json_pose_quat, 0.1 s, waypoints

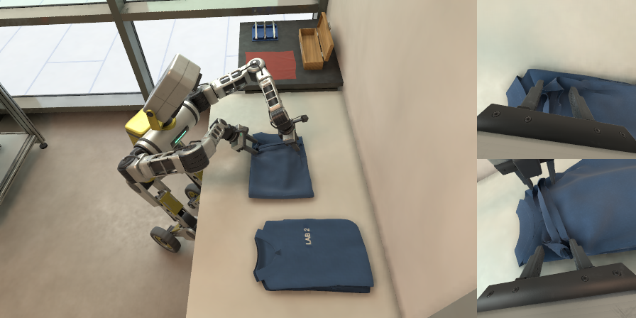R 350 202 837, 57 42 -71, 48 -87 -12, 50. L 512 302 841, 31 28 -91, 48 -87 -11, 50. Base. Camera 836 -628 1959, -36 51 -78, 86 51 -6
{"right": {"position": [0.350, 0.202, 0.837], "rotation": [0.149, -0.900, -0.210, -0.353], "gripper": 0.050}, "left": {"position": [0.512, 0.302, 0.841], "rotation": [0.103, -0.949, -0.233, -0.188], "gripper": 0.050}, "base": [0.000, 0.000, 0.000]}

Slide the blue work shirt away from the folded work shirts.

{"right": {"position": [0.340, 0.219, 0.837], "rotation": [0.189, -0.901, -0.193, -0.341]}, "left": {"position": [0.501, 0.320, 0.841], "rotation": [0.103, -0.948, -0.233, -0.189]}}
